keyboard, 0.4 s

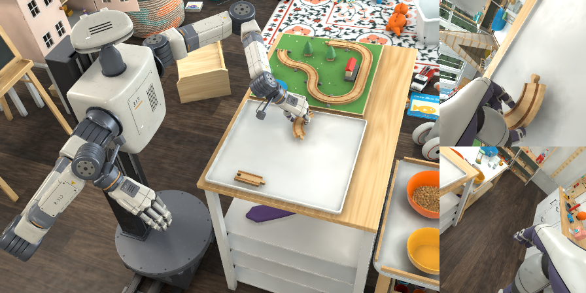R -314 996 723, 0 100 0, 93 0 -38, 96, tips 15 -12 123, 21 106 124, 4 106 125, -13 107 122, -28 104 102. L 136 1221 1251, 15 94 30, -91 2 41, 20, tips 15 -22 124, 16 -72 125, 6 -43 69, -10 -40 61, -21 -39 55. Base. Camera 2069, -9 72 68, 99 13 0

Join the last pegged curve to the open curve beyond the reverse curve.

L> d5 r55 w75 e7 x15 middle 0 0 -4 ring 0 0 -3 little -1 -1 -2
